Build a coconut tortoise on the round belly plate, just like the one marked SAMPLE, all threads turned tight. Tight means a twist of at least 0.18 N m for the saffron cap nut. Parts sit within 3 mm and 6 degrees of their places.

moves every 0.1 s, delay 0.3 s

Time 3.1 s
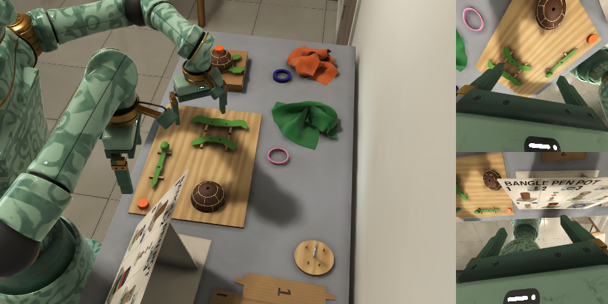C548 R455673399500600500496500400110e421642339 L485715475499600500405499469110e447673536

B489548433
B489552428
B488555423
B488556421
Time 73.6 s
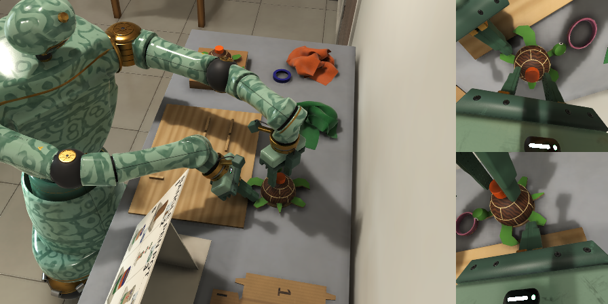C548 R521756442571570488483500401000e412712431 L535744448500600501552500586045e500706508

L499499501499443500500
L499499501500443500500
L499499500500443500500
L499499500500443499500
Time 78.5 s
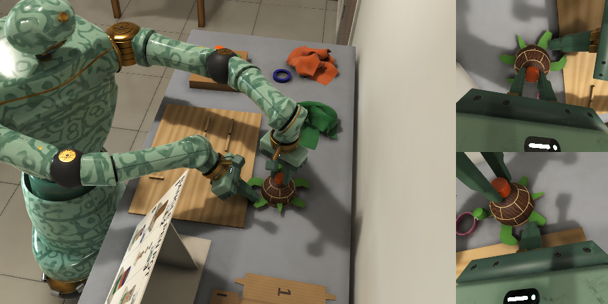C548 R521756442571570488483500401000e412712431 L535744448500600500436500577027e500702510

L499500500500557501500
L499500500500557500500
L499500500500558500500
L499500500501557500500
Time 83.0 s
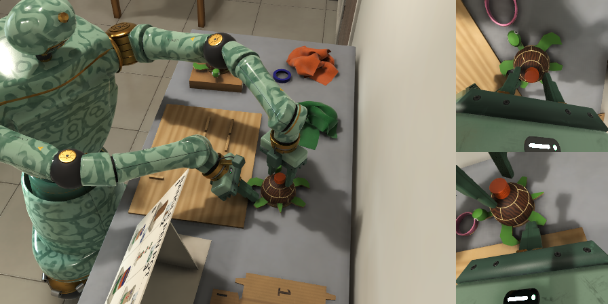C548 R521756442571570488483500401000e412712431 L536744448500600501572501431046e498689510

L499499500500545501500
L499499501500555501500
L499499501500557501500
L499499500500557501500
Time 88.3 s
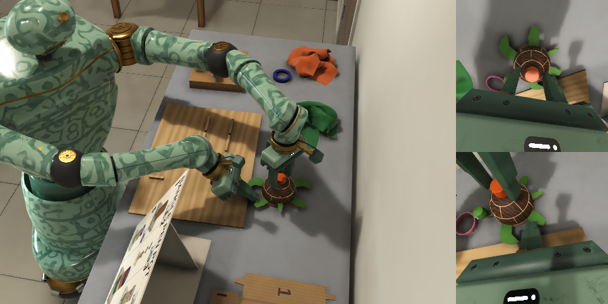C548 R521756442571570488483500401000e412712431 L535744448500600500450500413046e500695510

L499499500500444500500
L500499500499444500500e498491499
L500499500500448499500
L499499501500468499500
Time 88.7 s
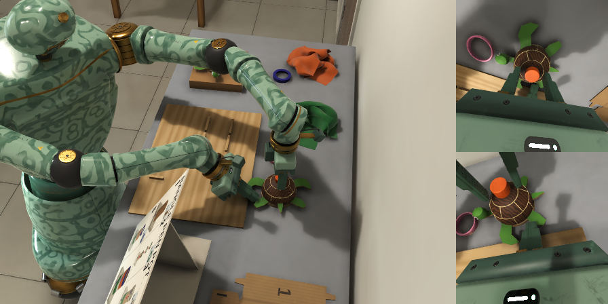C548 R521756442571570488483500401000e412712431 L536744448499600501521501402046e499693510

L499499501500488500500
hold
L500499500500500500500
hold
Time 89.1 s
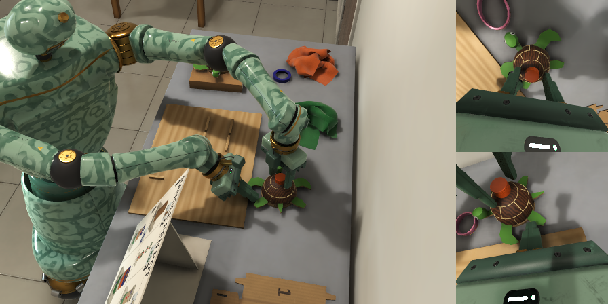C548 R521756442571570488483500401000e412712431 L536744448500600501565501424046e498690510

hold
L499499501500500500460
L499499501500500500460
L500499500500500500469
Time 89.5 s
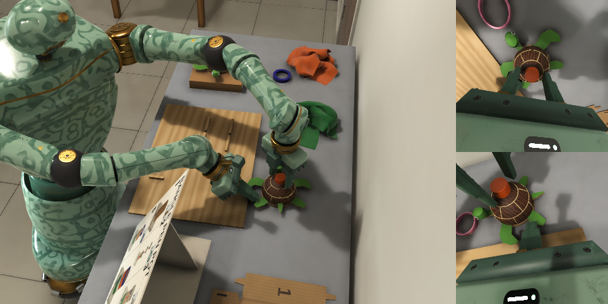C548 R521756442571570488483500401000e412712431 L536744448499600501565501424045e498690509

hold
L499499500500504500500
L499499500500523500500
L499499501500544500500
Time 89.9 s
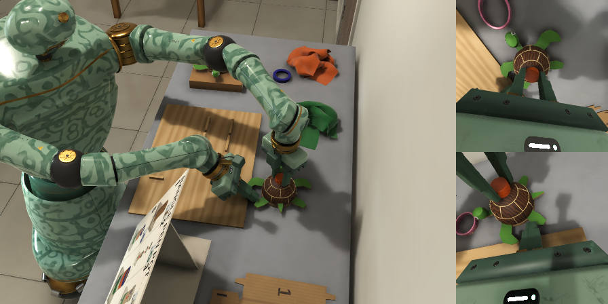C548 R521756442571570488483500401000e412712431 L536744448499600501565501424026e498690509

L499499501500554501500
L499499501500556501500
L499499500500556501500e500505501
L499499500500556501500
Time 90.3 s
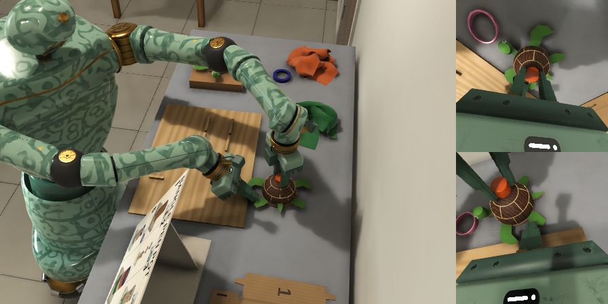C548 R521756442571570488483500401000e412712431 L536744448500600501518501402026e499693510

L499499500500556501500
L499500500500557500500
L499500501500557500500
L499500501500556501500
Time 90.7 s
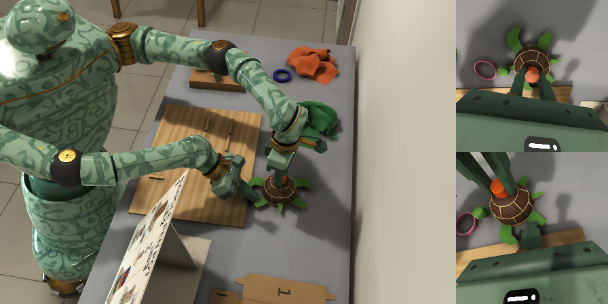C548 R521756442571570488483500401000e412712431 L536744448499600501433500426026e499695510

L499500501500556501500
L499501500500556501500
L499501500500556501500e500504499
L499501500500556501500
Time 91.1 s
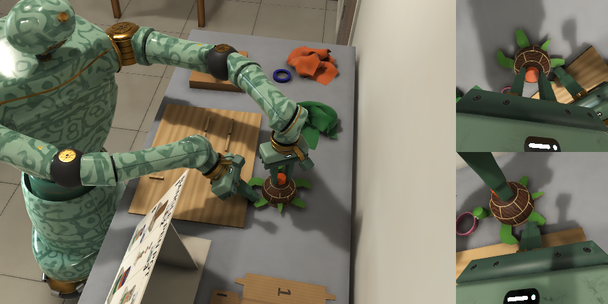C548 R521756442571570488483500401000e412712431 L536744448500600500401500489026e500699510

L499501501500557501500
L499502501501556501500
L499502501501556501500
L499502501501556501500
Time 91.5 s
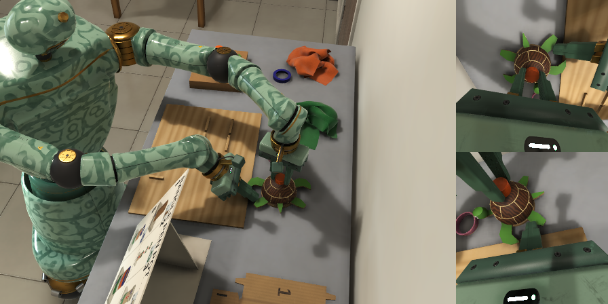C548 R521756442571570488483500401000e412712431 L536744448500600500424500565026e500701510

L499502501500556501500
L499502500500556501500
L499502500501556500500
L499502500501557500500
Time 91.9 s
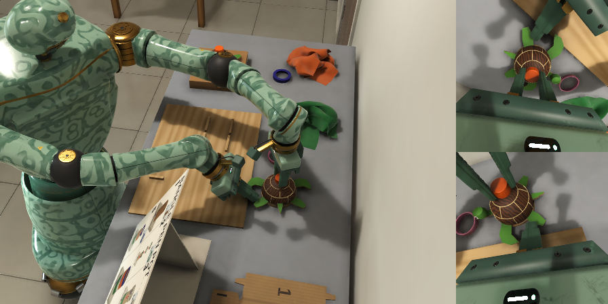C548 R521756442571570488483500401000e412712431 L536744448500600500506500600026e500705509

L500502501500557501500
L500502501500557501500e499504499
L499502501501557501500
L499502501501553500500
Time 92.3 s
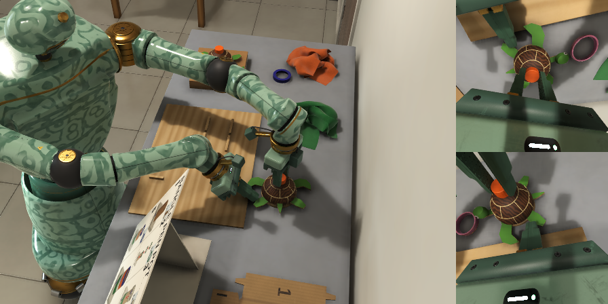C548 R521756443571570488483500401000e412712431 L536744448500600500570500571027e499707508

L499502501501535500500
L499501500500514501500
hold
hold
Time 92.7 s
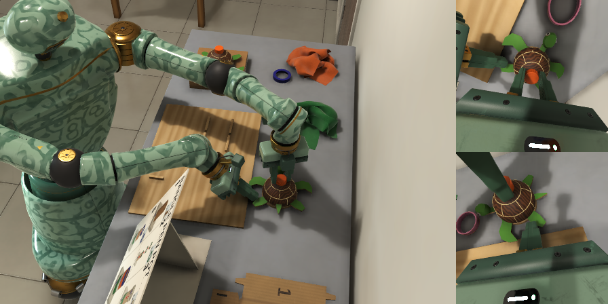C548 R521755443571570488483500401000e412712431 L536744448500600500600500510027e499709507

L498501500500500500519
L498500500
hold
hold
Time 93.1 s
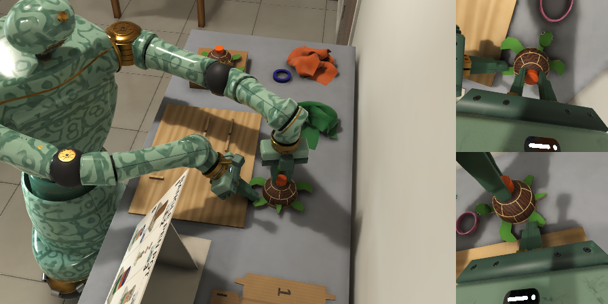C548 R521755443571570488483500401000e412712431 L536745448500600500600500508043e499709507

hold
hold
hold
L500499499500478500500
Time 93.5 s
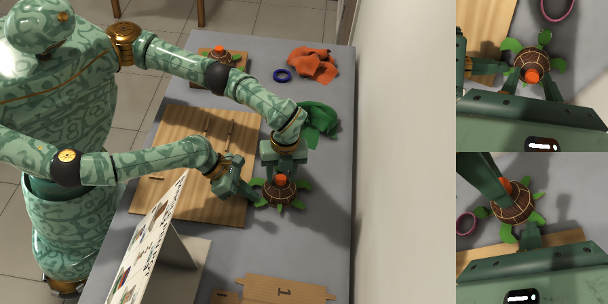C548 R521755442571570488483500401000e412712431 L536745448500600500600500508046e499709507

L500498499500455500500
L500498499500445500500
L500498499500444499500
L500498499500444499500
L500499499500448500500
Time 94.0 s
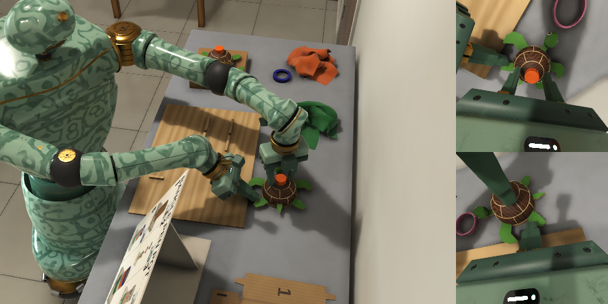C548 R521755442571570487483500401000e412712431 L536744447499600501583500556046e499707507

L500499500500467500500
L499499500500488500500
hold
L500499500
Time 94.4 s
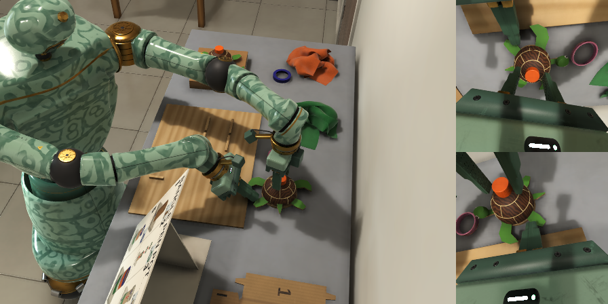C548 R521756442571570488483500401000e412712431 L536744447499600501529500596046e499705506

hold
hold
L500500501500500499460
L500501501500504500460
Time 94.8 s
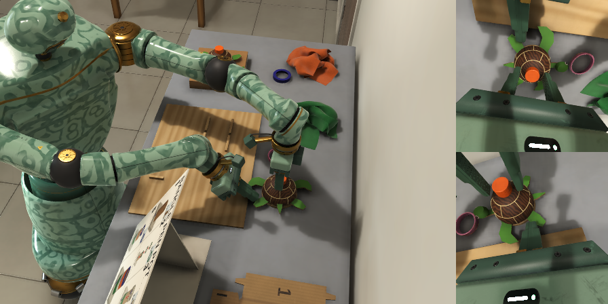C548 R521756442571570487483500401000e412712431 L536744447499600501527500596046e498705506

L500502501500522500463
L499502501500543500500
L500502501500554501500
L500502501501558501500e499504499
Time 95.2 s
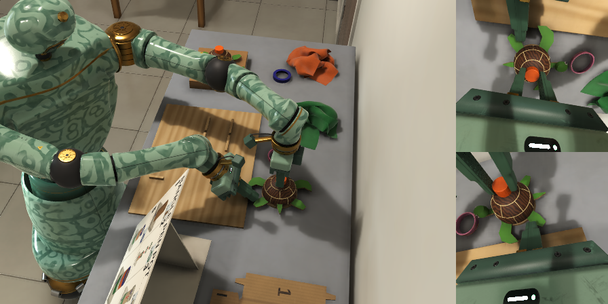C548 R521755443571570488483500401000e412712431 L536744447500600500539500592027e499705506

L500502501501557500500
L500502502500554500500
L500501501500535501500
hold
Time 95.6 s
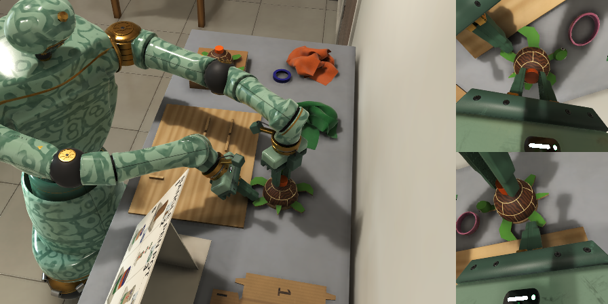C548 R521755443571570488483500401000e412712431 L536744447500600500588500547027e498707506

hold
hold
L498502501501502500519
hold
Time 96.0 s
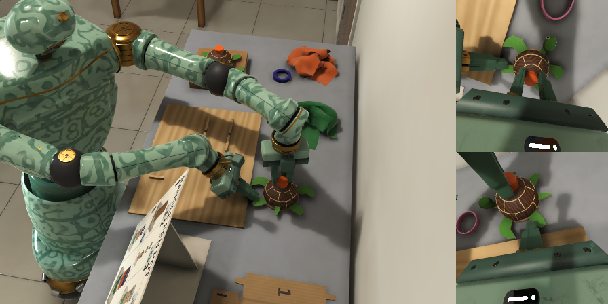C548 R521755443571570488483500401000e412712431 L536744447500600500600500509027e498708506

L499501500500501501500
hold
R499494501 L499493501
R496485501 L499483501
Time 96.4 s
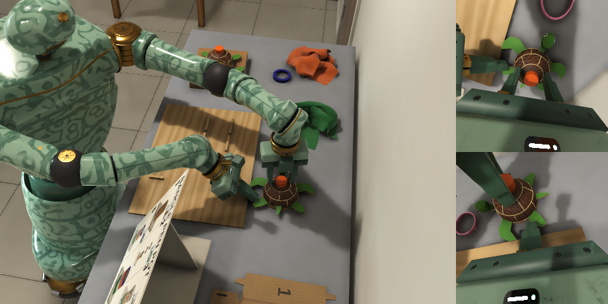C548 R521756442571570488483500401000e412712431 L536745447500600501600500508046e498709506

R491475503500500499510 L497470503500496500507
R484469505500500499509 L492460508500490500500
R478468507500500500520 L490459512500486500512
R473469509e487479478 L491463513500486500500e505472516
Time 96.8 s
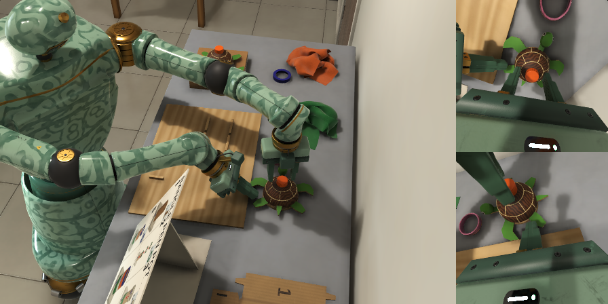C548 R519749443571569488483500401010e411709428 L535736448499600500599501512046e498705506

R471471509500500501518 L492470510500488500514e503473514
R473474509 L493478508501491500500
R477479508500500500506 L495486505501494500500
R483484506
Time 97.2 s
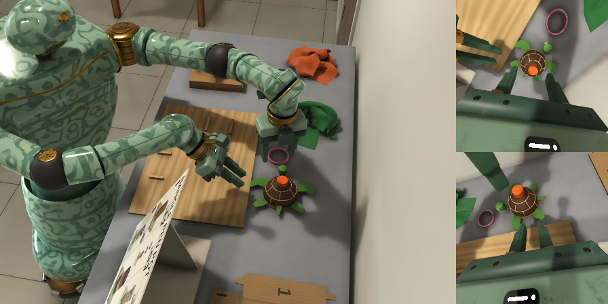C548 R509738446571569487483499401035e406700419 L532723452500600500596500528060e500694512

R489490504
hold
hold
hold
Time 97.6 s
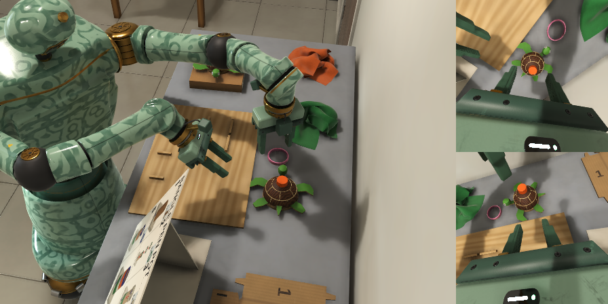C548 R501731448571569487483499401041e402694415 L531720453500600501594500533060e500691513

hold
hold
hold
hold
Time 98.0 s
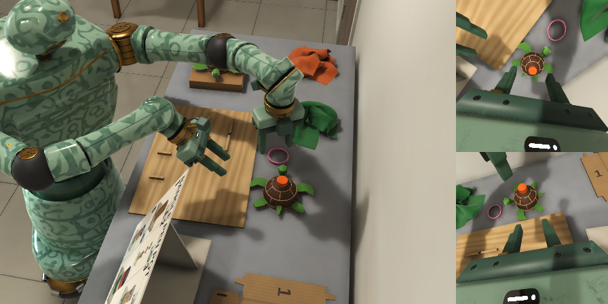C548 R501731449571569487483499401041e402694415 L531720453500600501594500533060e500691513

hold
hold
hold
hold
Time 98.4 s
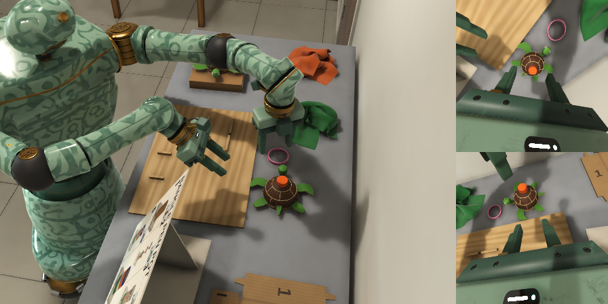C548 R501731449571569487483499401041e402694415 L531720453500600501594500533060e500691513

done
